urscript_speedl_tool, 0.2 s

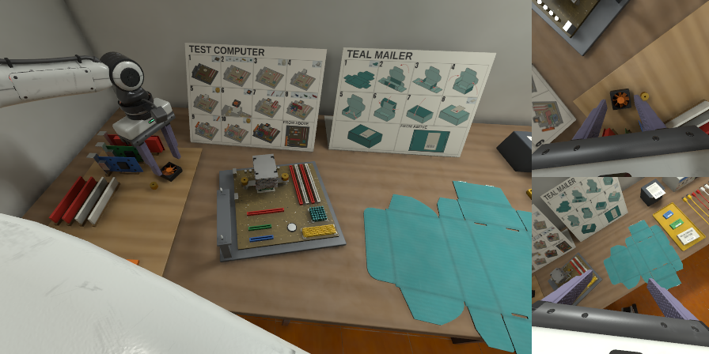R 320 138 110, 14 91 40, 71 19 -68, 128. L -283 468 446, 0 100 0, -49 1 -87, 64. Base. Camera 527, 0 77 64, 100 0 0

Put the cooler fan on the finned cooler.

speedl(in_tool([0.000, 0.000, 0.000, 0.00, 0.00, 0.00]), a=5) # right
rq_move(0) # right
speedl(in_tool([-0.012, 0.002, 0.086, 0.00, 0.00, 0.00]), a=5) # left
rq_move(128) # left
set_base([0.000, 0.000, 0.00])
